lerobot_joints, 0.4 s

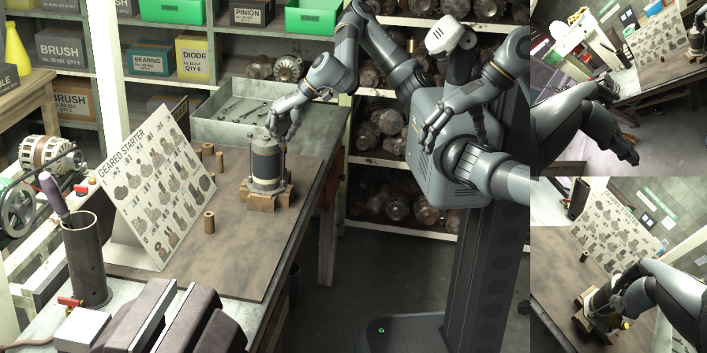R joints 125 76 -98 138 80 -73 94, 491 -72 1027, 5 0 -100, 100 -6 5, 8, tips 20 36 122, 25 59 123, 6 63 124, -13 40 62. L joints -65 83 136 114 125 -115 25, 208 423 1248, 0 1 -100, -100 0 0, 96, tips 17 13 122, 29 -106 123, 6 -107 125, -18 -107 121. Torso joints 515. Base. Camera 675 1584 1848, -7 -87 -49, -100 8 -1
{"right_j1.pos": 124.7, "right_j2.pos": 75.5, "right_j3.pos": -97.8, "right_j4.pos": 137.6, "right_j5.pos": 80.2, "right_j6.pos": -72.9, "right_j7.pos": 93.9, "right_grip.pos": 9, "right_thumb_x.pos": 19.5, "right_thumb_y.pos": 35.9, "right_thumb_z.pos": 122.4, "right_index_x.pos": 24.6, "right_index_y.pos": 59.1, "right_index_z.pos": 123.5, "right_middle_x.pos": 5.6, "right_middle_y.pos": 62.6, "right_middle_z.pos": 124.3, "right_ring_x.pos": -13.2, "right_ring_y.pos": 40.3, "right_ring_z.pos": 62.3, "left_j1.pos": -65.5, "left_j2.pos": 83.2, "left_j3.pos": 136.2, "left_j4.pos": 114.3, "left_j5.pos": 125.5, "left_j6.pos": -115.2, "left_j7.pos": 24.6, "left_grip.pos": 100, "left_thumb_x.pos": 16.9, "left_thumb_y.pos": 12.7, "left_thumb_z.pos": 122.0, "left_index_x.pos": 29.1, "left_index_y.pos": -106.0, "left_index_z.pos": 123.5, "left_middle_x.pos": 5.6, "left_middle_y.pos": -106.9, "left_middle_z.pos": 124.6, "left_ring_x.pos": -18.0, "left_ring_y.pos": -107.0, "left_ring_z.pos": 121.0, "t1.pos": 515.1, "forward.pos": 0.0, "left.pos": 0.0, "turn_left.pos": 0.0}

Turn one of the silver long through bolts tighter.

{"right_j1.pos": 124.6, "right_j2.pos": 75.6, "right_j3.pos": -97.7, "right_j4.pos": 137.6, "right_j5.pos": 80.5, "right_j6.pos": -73.0, "right_j7.pos": 93.6, "right_grip.pos": 22, "right_thumb_x.pos": 16.8, "right_thumb_y.pos": 28.0, "right_thumb_z.pos": 123.7, "right_index_x.pos": 25.4, "right_index_y.pos": 64.4, "right_index_z.pos": 125.1, "right_middle_x.pos": 5.6, "right_middle_y.pos": 64.4, "right_middle_z.pos": 124.1, "right_ring_x.pos": -13.4, "right_ring_y.pos": 39.9, "right_ring_z.pos": 65.8, "left_j1.pos": -65.4, "left_j2.pos": 83.2, "left_j3.pos": 136.3, "left_j4.pos": 114.3, "left_j5.pos": 125.5, "left_j6.pos": -115.3, "left_j7.pos": 24.6, "left_grip.pos": 100, "left_thumb_x.pos": 16.9, "left_thumb_y.pos": 12.7, "left_thumb_z.pos": 122.0, "left_index_x.pos": 29.1, "left_index_y.pos": -106.0, "left_index_z.pos": 123.5, "left_middle_x.pos": 5.6, "left_middle_y.pos": -106.9, "left_middle_z.pos": 124.6, "left_ring_x.pos": -18.0, "left_ring_y.pos": -107.0, "left_ring_z.pos": 121.0, "t1.pos": 515.1, "forward.pos": -0.1, "left.pos": 0.0, "turn_left.pos": -0.1}
